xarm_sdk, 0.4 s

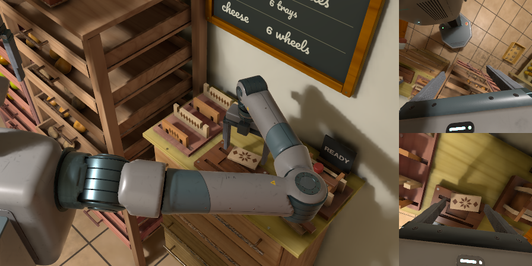R 454 -535 61, -1 0 -100, -38 -92 1, 118. L 342 118 407, 0 0 -100, 0 100 0, 128. Base. Camera -457 -509 1128, 67 9 -74, 13 -99 0
right.set_servo_cartesian([453.8, -535.0, 60.9, 179.7, 0.3, -22.6])
right.set_gripper_position(787)
left.set_servo_cartesian([342.0, 117.7, 407.5, 179.9, -0.1, -180.0])
left.set_gripper_position(850)
base.move(0.0, 0.0, 0.0)

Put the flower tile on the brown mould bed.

right.set_servo_cartesian([455.0, -535.1, 43.8, 179.7, 0.3, -22.6])
left.set_servo_cartesian([341.9, 117.8, 407.4, 180.0, 0.0, -180.0])
base.move(-0.1, 0.0, 0.0)
